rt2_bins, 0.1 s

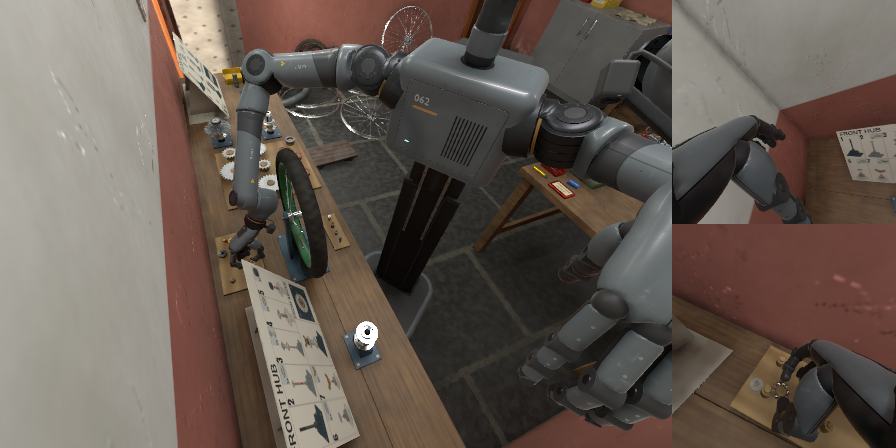R 482 -359 48, 8 30 -95, 82 -56 -10, 10, tips 16 27 108, 25 63 109, 6 44 64, -14 43 57. L 560 232 641, 0 0 -100, -100 0 0, 96, tips 17 13 122, 29 -106 123, 6 -107 125, -18 -107 121. Base. Camera 757 111 892, -53 -32 -79, -56 83 5

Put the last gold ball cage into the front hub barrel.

0 133 127 145 128 132 119 255 128 128 128 128 128 128 128 128 128 128 128 128 128 128 128 128 128 128 0 128 128 128 128 128 128 128 128 128 128 128 128 128 128 128
